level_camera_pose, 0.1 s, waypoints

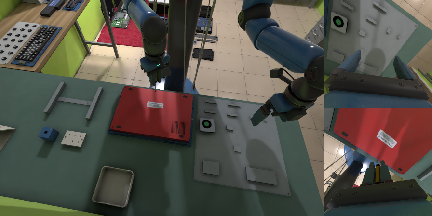R -18 535 452, 0 100 0, -81 -1 -58, 18. L 366 497 260, 0 100 0, 99 0 14, 94. Base. Camera 633, 1 86 52, 100 -2 0
R496634363500600500419499442018 L592624315500600500599500514094 B500500500

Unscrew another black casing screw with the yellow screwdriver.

R495634363500600499471499404000 L591624315500600500599500514094
